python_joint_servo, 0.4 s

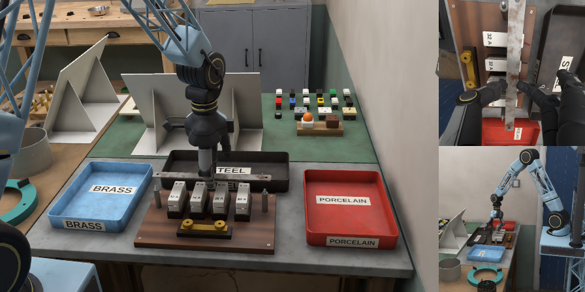R joints 21 26 -2 119 2 35 -28, 581 -216 97, 2 0 -100, 100 6 2, 16, tips 0 -21 175, 30 98 175, 0 19 177, -30 98 175. Torso joints 469. Camera -278 -450 686, 84 20 -50, 20 -98 -6
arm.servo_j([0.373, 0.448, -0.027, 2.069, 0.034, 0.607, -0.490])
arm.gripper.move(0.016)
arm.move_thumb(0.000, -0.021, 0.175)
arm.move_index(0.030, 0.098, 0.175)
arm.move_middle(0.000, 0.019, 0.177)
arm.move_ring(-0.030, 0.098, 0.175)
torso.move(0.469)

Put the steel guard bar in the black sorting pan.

arm.servo_j([0.346, 0.556, -0.014, 1.868, 0.098, 0.611, -0.500])
arm.gripper.move(0.002)
arm.move_thumb(0.000, 0.014, 0.156)
arm.move_index(0.030, 0.098, 0.176)
arm.move_middle(0.000, -0.034, 0.142)
arm.move_ring(-0.030, 0.098, 0.176)
